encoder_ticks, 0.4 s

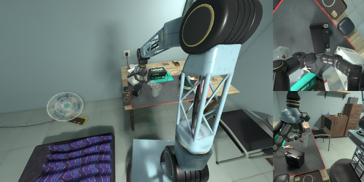R joints -5 22 14 106 -3 48 -34, 666 200 916, 6 8 -99, 58 81 10, 6, tips 0 -16 158, 30 117 164, 0 13 160, -30 121 159. Torso joints 348. Base. Head 2 48. Camera 19 206 1498, 67 2 -74, 3 -100 0
1990,2297,2212,3255,2018,2591,1656,6,0,-16,158,30,117,164,0,13,160,-30,121,159,348,0,0,2048,2070,2595

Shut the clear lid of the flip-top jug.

1944,2288,2115,3242,2026,2618,1978,7,0,-16,158,30,124,158,0,14,160,-30,124,157,348,0,0,2048,2071,2595
